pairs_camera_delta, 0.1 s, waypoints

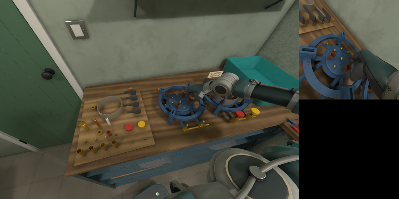R 231 4 640, 0 65 76, -48 -67 57, 5, tips 17 32 124, 16 60 125, 7 45 63, -10 42 56, -22 42 51. Base. Head -28 48. Camera 581, 0 -67 -75

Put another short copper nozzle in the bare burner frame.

position x=+0 y=+1 z=+4 rotation rx=-0.4 ry=-0.3 rz=-0.5 grip=-5 thumb thumb_x=+4 thumb_y=+33 thumb_z=-15 index index_x=+6 index_y=-32 index_z=-16 middle middle_x=+0 middle_y=+0 middle_z=+0 ring ring_x=+0 ring_y=+0 ring_z=+0 little little_x=+0 little_y=+0 little_z=+0 | base forward=+0 left=+0 turn_left=+0.0 | head pan=+0.3 tilt=+0.1
